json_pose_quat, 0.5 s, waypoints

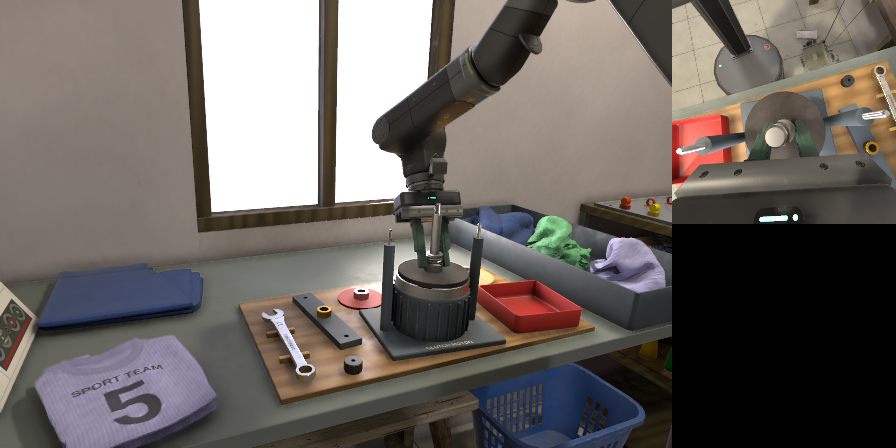R 568 109 143, -45 14 -88, 31 95 0, 31. Base. Camera -19 618 423, 85 -45 -28, -47 -88 2
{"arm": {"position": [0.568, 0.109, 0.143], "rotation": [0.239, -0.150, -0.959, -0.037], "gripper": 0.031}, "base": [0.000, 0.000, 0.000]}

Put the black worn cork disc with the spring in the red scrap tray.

{"arm": {"position": [0.568, 0.110, 0.186], "gripper": 0.000}}
